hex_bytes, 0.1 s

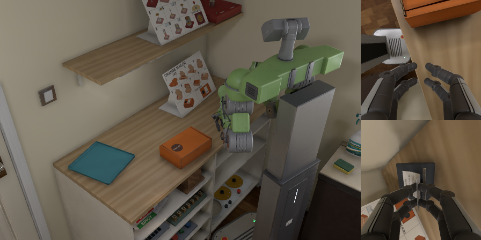R 391 1250 2118, -26 81 52, 36 58 -73, 0, tips 19 -10 145, 18 0 143, -18 0 143, -18 -10 146. L 244 1284 1692, 0 100 0, -54 0 84, 16, tips 18 16 147, 18 -16 146, -18 -15 146, -18 15 146. Base. Camera 1357, 0 58 81, 100 0 0

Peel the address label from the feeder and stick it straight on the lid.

7FE7677A78217FF800FFF800800800800800800800800800800800800800800800800800800DF2800800800800800800800800800800800800800800800
